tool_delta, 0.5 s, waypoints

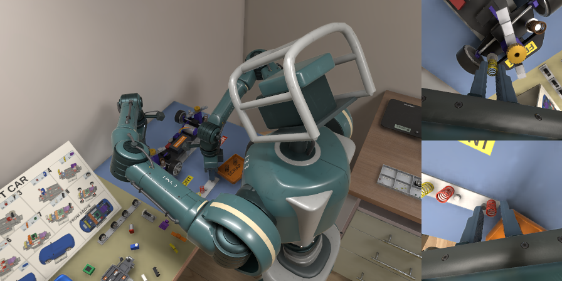R -33 902 743, 1 100 0, -4 0 100, 28. L -282 814 800, 0 100 1, 4 1 -100, 15. Base. Camera 938, -3 70 71, 100 4 0

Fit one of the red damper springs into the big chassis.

R500500500500500500472 L500500517500500500485
